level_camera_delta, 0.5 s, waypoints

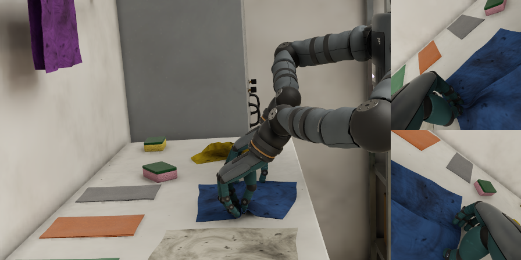R 104 384 1269, -2 100 -5, -98 -1 21, 51, tips 15 13 125, 21 77 126, 4 81 127, -12 77 122, -27 80 109. L 62 386 1063, 0 100 6, 97 1 -22, 0, tips 14 -38 124, 21 -49 125, 6 -49 125, -12 -47 122, -28 -49 109. Camera 401, -2 19 98, 100 8 0

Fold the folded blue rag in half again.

R494504500501501499496t500503500i500500500m500497499r500500500l500500500 L501503499500500500500t507458474i497524487m499512493r500500500l500499500
